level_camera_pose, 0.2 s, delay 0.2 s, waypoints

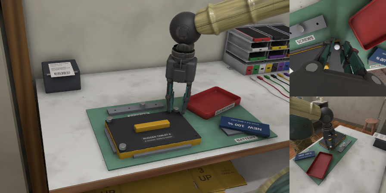R 119 460 817, 0 100 0, 97 0 -23, 28. Camera 513, 2 47 88, 100 -5 0
R530615454500600500597500477028

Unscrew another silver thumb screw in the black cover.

R530616454500600500525500403028
